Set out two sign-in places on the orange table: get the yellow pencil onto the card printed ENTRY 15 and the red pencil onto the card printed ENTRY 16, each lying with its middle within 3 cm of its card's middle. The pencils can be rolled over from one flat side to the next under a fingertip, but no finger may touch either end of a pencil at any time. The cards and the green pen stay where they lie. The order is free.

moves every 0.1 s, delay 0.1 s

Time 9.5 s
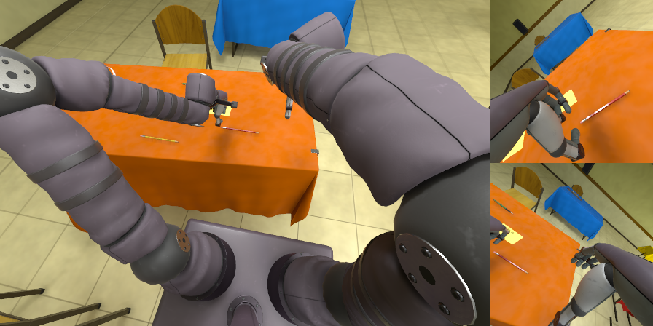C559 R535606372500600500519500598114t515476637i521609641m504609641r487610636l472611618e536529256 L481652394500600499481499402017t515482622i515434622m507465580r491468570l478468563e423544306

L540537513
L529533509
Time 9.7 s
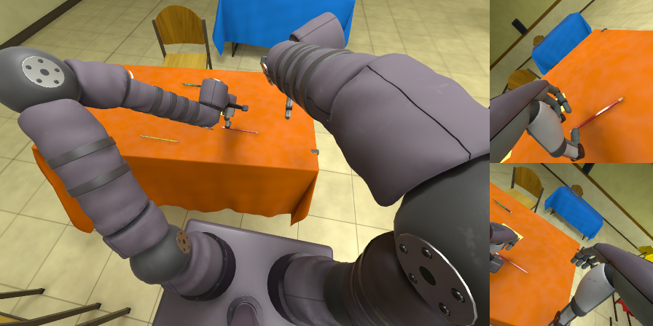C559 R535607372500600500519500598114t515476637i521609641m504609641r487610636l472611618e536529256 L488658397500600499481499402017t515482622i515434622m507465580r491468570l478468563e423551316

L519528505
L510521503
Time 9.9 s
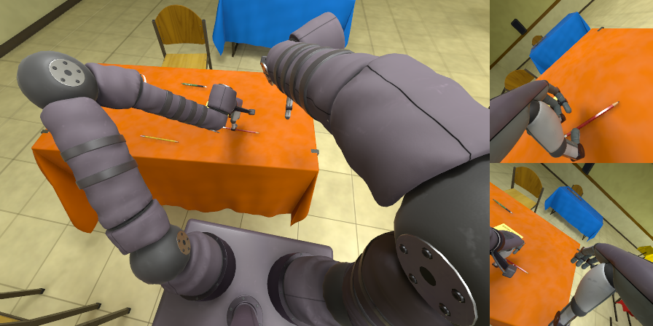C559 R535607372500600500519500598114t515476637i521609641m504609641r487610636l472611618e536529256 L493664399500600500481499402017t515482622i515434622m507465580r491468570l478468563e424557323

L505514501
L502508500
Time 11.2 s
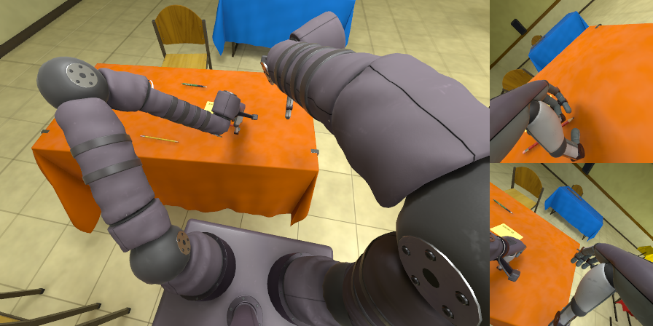C559 R535606372500600500519500598114t515476637i521609641m504609641r487610636l472611618e536529256 L495669399500600500481500402017t515482622i515434622m507465580r491468570l478468563e424562328

L494498502t500495500i500505500
L487497505
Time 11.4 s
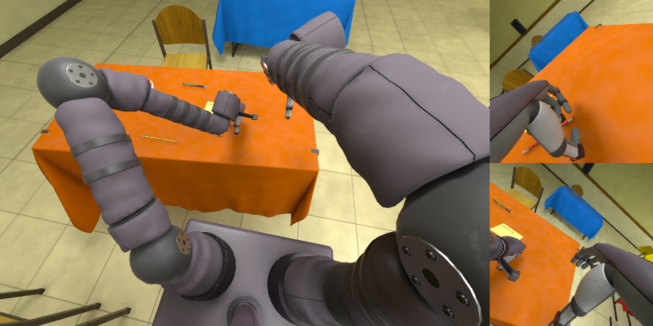C559 R535606372500600500519500598114t515476637i521609641m504609641r487610636l472611618e536529256 L495669399500600500481500402017t515481622i515435622m507465580r491468570l478468563e424562328

L477496509i500505500
L468496512i500502500
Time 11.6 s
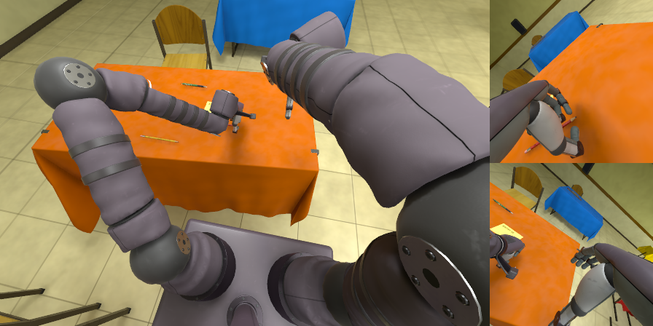C559 R535606372500600500519500598114t515476637i521609641m504609641r487610636l472611618e536529256 L493668400500600500481500402011t515478622i516438622m507465580r491468570l478468563e424562328

L458498516500499500500t500503500
L452503518t500498499i501505498m500500498r500500498l500500499
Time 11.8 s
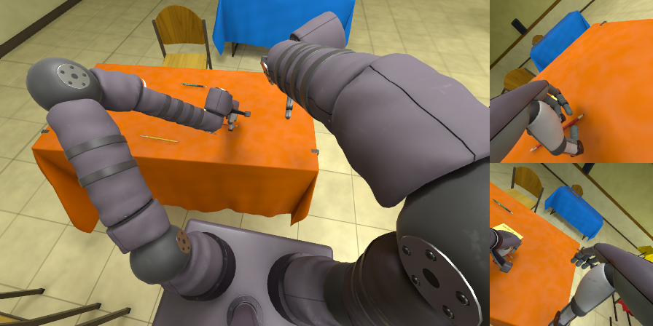C559 R535606372500600500519500598114t515476637i521609641m504609641r487610636l472611618e536529256 L487668403500600500481500402010t515477622i516439623m507465580r491468570l478468563e422561326

L455511518t500499500i500501500m499500500r501500500l500501500
L464518514500499500500t501495499i501504498m500500499r500500499l500500499
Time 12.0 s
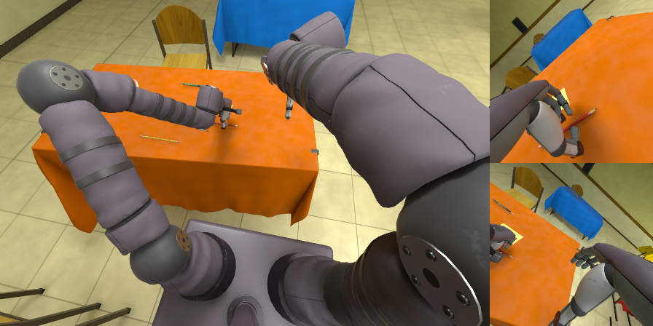C559 R535606372500600500519500598114t515476637i521609641m504609641r487610636l472611618e536529256 L479668406500600500482500402009t515477621i516442622m507465579r491468569l478468562e420561324

L477520509t500500501i499498501m500500501r500500501l500500501
L487519504
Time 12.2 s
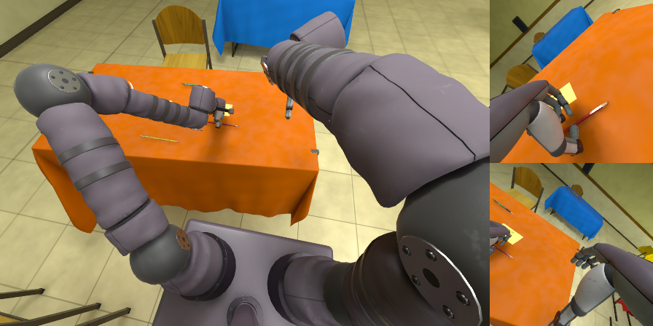C559 R535606372500600500519500598114t515476637i521609641m504609641r487610636l472611618e536529256 L473672408500600500482500402006t516475621i517442621m506465579r491468569l478469562e417562324

L495514501
L498510500
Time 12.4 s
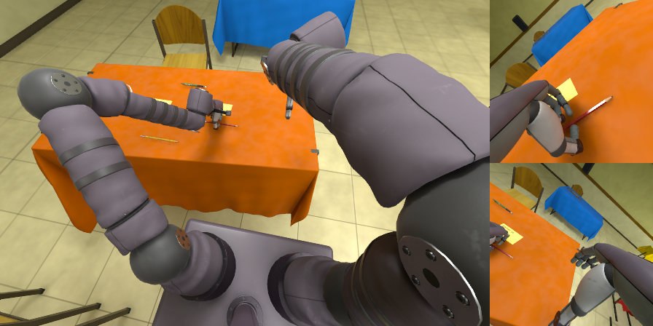C559 R535606372500600500519500598114t515476637i521609641m504609641r487610636l472611618e536529256 L471675409500600499483499402008t516476622i516440623m507465579r491468570l478468563e415565325

hold
L500502499
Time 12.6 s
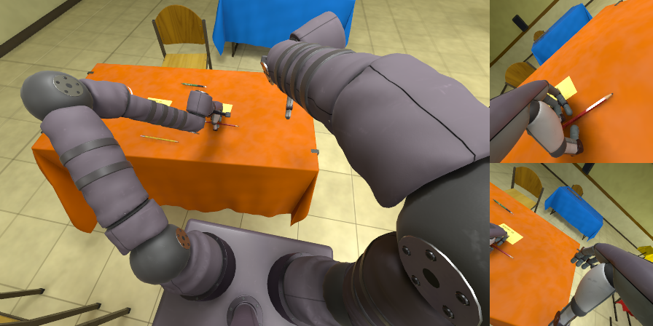C559 R535606372500600500519500598114t515476637i521609641m504609641r487610636l472611618e536529256 L471676409500600500483500402008t516476622i516440622m507465579r491468570l478468563e414567326

R501499499
hold
Lt501500500
Li500500501
Lt501495500i501504501
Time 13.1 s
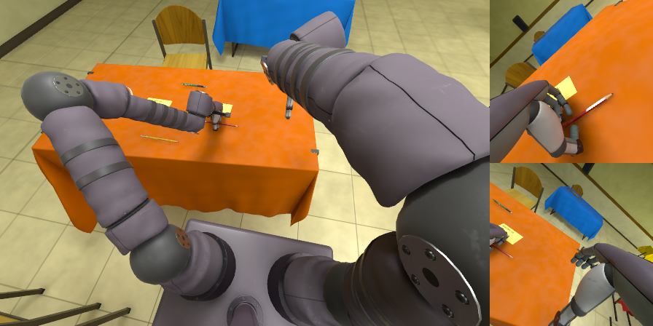C559 R535606372500600500519500598114t515476637i521609641m504609641r487610636l472611618e536529256 L471677409500600500483500402008t516476621i516440622m507465579r491468570l478468563e414567326

hold
Li500505500
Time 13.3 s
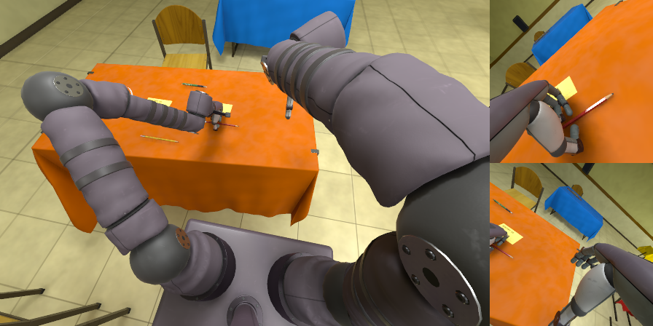C559 R535606372500600500519500598114t515476637i521609641m504609641r487610636l472611618e536529256 L471676409500600500483500402005t516474621i517442622m507465579r491468570l478468563e414567326

Li500505500
Lt500499500
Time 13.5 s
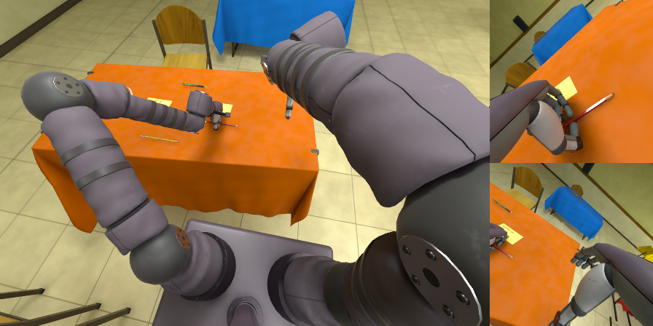C559 R535606372500600500519500598114t515476637i521609641m504609641r487610636l472611618e536529256 L471677409500600500483500402002t517471621i517444622m507465579r491468570l478468563e414567326

Lt499503500i500504500
Li500504500
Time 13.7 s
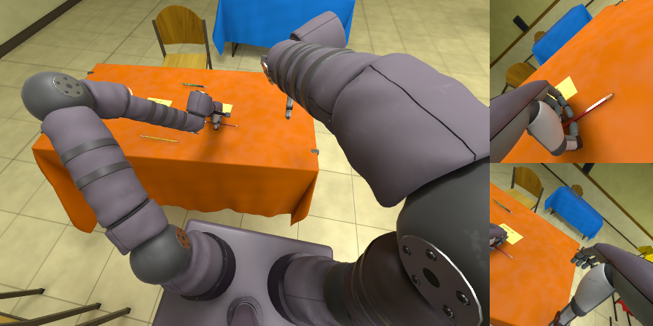C559 R535606372500600500519500598114t515476637i521609641m504609641r487610636l472611618e536529256 L471677409500600500483500402000t517471621i517446622m507465579r491468570l478468563e414567326

hold
Li500504501
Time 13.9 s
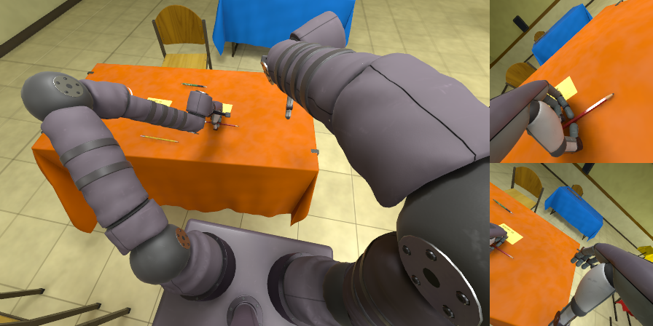C559 R535606372500600500519500598114t515476637i521609641m504609641r487610636l472611618e536529256 L471677409500600500483500402002t516473621i517448622m507465579r491468570l478468563e414567326

Li500504501
Li500504501
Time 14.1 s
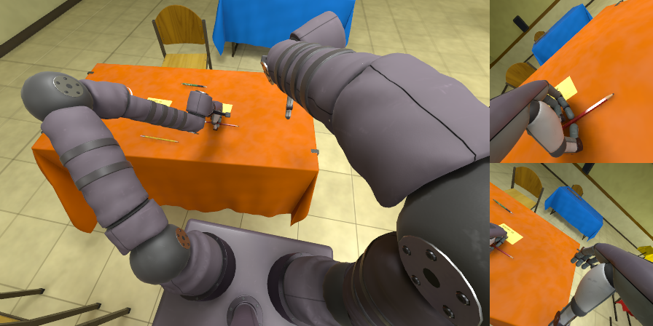C559 R535606372500600500519500598114t515476637i521609641m504609641r487610636l472611618e536529256 L471676409500600500483500402001t516474621i517449622m507465579r491468570l478468563e414567326

Lt500499500i500501500l500500499
Lt501496499i501503498m500500499r500500499l500500498
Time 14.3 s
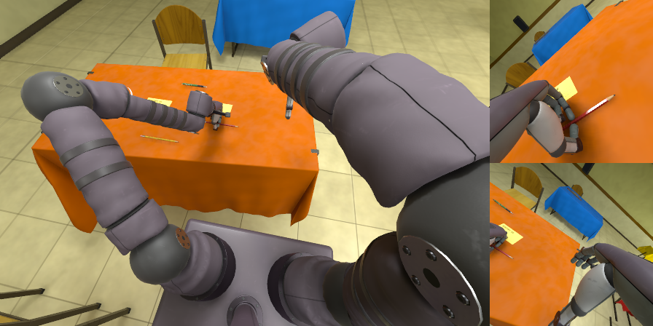C559 R535606372500600500519500598114t515476637i521609641m504609641r487610636l472611618e536529256 L471676409500600500483500402001t516474621i517451623m507465579r491468570l478468563e414567326

Lt501493498i501505497m500500496r500500496l500500497
Lt501492498i501507497l500500497
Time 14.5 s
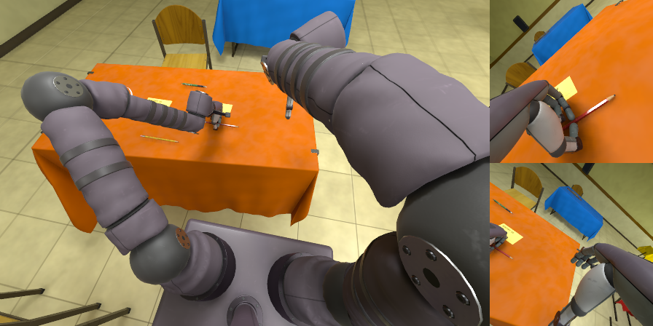C559 R535606372500600500519500598114t515476637i521609641m504609641r487610636l472611618e536529256 L471677409500600500483500402000t516472621i518452621m507465579r491468569l478468562e414567326

Lt501495499i501505498m500500496r500500496l500500497
L501498498t500498500i500503499m500500496r500499496l500499497
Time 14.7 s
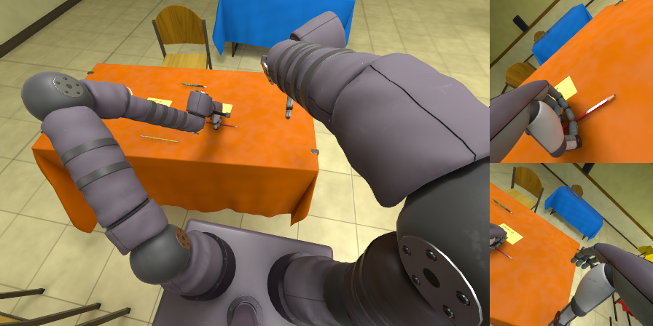C559 R535606372500600500519500598114t515476637i521609641m504609641r487610636l472611618e536529256 L471677409500600500483500402000t516469620i518453621m507465576r491468566l478468560e414567326

L501494498m500500496l500499497
L501489498m500499497
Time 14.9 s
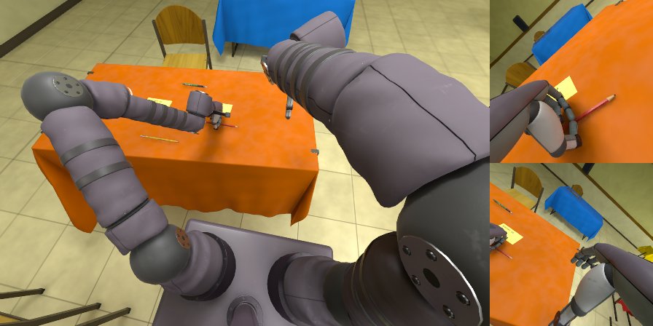C559 R535606372500600500519500598114t515476637i521609641m504609641r487610636l472611618e536529256 L471676409500600500483500402000t517469621i518452622m507465573r491467564l478468558e414567326

L501484499i501504498r500499499l500499499
L501481499t500496499i501506498r500499499l500499499
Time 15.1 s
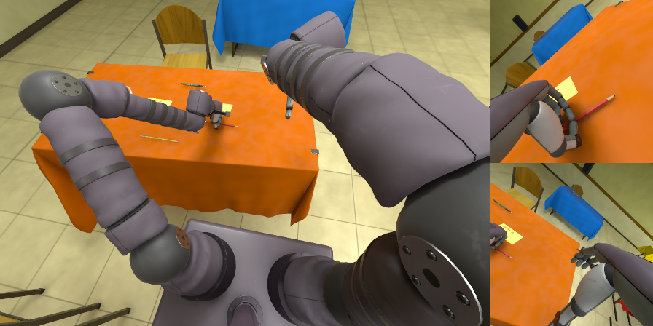C559 R535606372500600500519500598114t515476637i521609641m504609641r487610636l472611618e536529256 L471675409500600500483500402000t517469621i518452622m507465571r491467563l478467557e415566326

L501479499i501507497m500499499r500499498
L501482499t500495498i501508496m500499498r500499498l500499498
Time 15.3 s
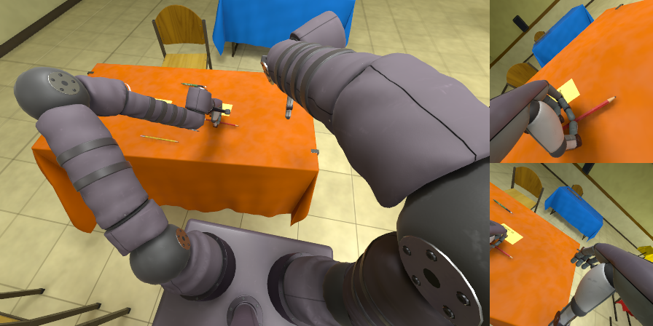C559 R535606372500600500519500598114t515476637i521609641m504609641r487610636l472611618e536529256 L471672409500600500483500402000t516469621i518453623m507464571r491466562l478467556e415564324

L500488499t501493498i502509495m500499498r500499498
L500494499
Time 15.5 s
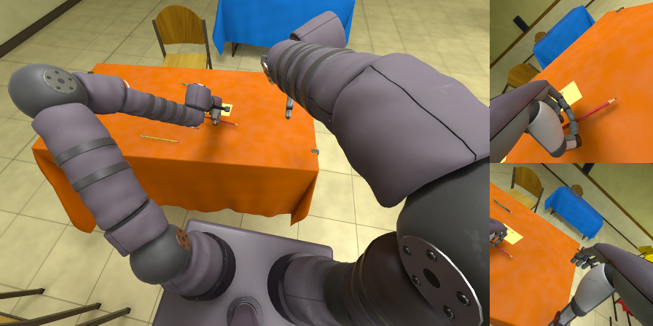C559 R535606372500600500519500598114t515476637i521609641m504609641r487610636l472611618e536529256 L471669409500600500483500402000t516469621i517453623m507464569r491465561l478466555e417561323

Lt501492497i502510494m500499498r500499498l499499498
hold
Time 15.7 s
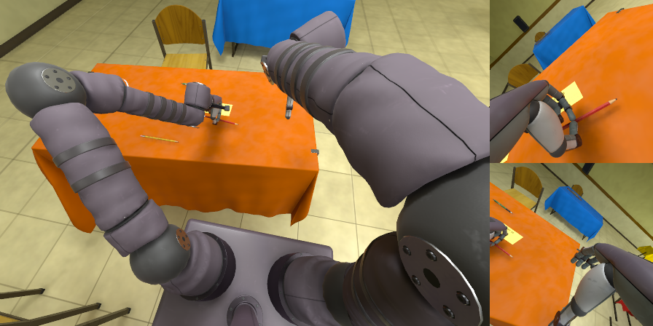C559 R535606372500600500519500598114t515476637i521609641m504609641r487610636l472611618e536529256 L471668409500600500483500401000t517469622i518454623m507463569r491465560l478466554e417561322

hold
L500498506
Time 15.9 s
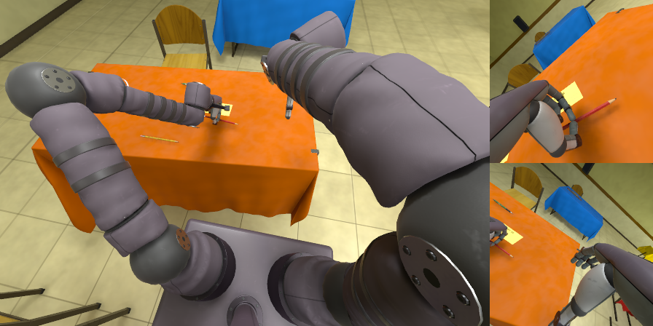C559 R535606372500600500519500598114t515476637i521609641m504609641r487610636l472611618e536529256 L471668409500600500483500402000t517469622i518454623m507462567r491464559l477465553e417560322

L499497514m500500499r500499499
L497496525
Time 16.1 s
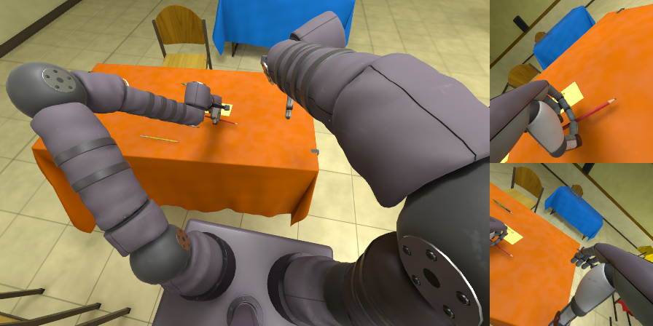C559 R535606372500600500519500598114t515476637i521609641m504609641r487610636l472611618e536529256 L471668410500600500483500402000t517469622i518454623m507462567r491464558l477465553e417560322

L496495534
L494497544501501500500
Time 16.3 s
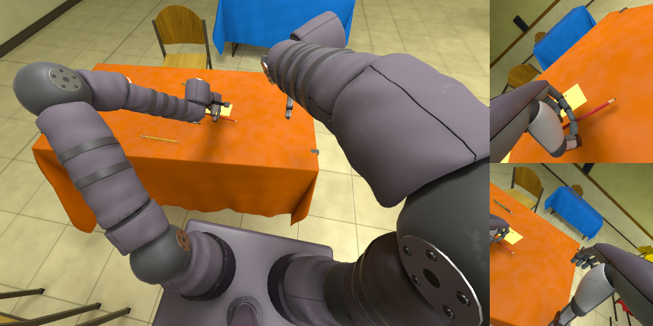C559 R535606372500600500519500598114t515476637i521609641m504609641r487610636l472611618e536529256 L470668414500600499483499402000t517469622i518454623m507462566r491463558l477465553e418561324

L494502550
L494510547
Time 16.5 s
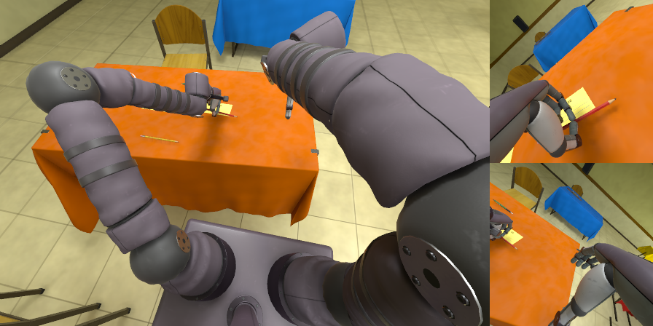C559 R535606372500600500519500598114t515476637i521609641m504609641r487610636l472611618e536529256 L469667422500600500482500402000t517469622i518454623m507462566r491463558l477465553e420563327

L496516538500501500500
L497519524
